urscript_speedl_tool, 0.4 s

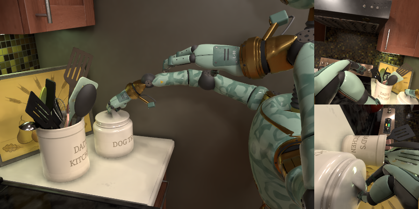R -181 383 923, -44 73 53, -79 -3 -61, 3, tips 12 27 104, 13 47 105, 6 38 53. L 66 111 484, -31 50 81, 95 23 21, 81, tips 13 10 103, 18 -89 104, 3 -89 105. Camera 548, 0 36 93, 100 1 0

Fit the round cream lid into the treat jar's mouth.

speedl(in_tool([0.001, 0.000, 0.000, 0.00, 0.00, 0.00]), a=5) # right
rq_move(219) # right
set_thumb([-0.007, -0.038, 0.006]) # right
set_index([-0.006, 0.036, 0.006]) # right
set_middle([0.000, 0.000, 0.001]) # right
speedl(in_tool([-0.001, -0.001, 0.000, 0.00, 0.00, 0.00]), a=5) # left
rq_move(0) # left
set_thumb([0.000, 0.000, 0.000]) # left
set_index([0.000, 0.000, 0.000]) # left
set_middle([0.000, 0.000, 0.000]) # left
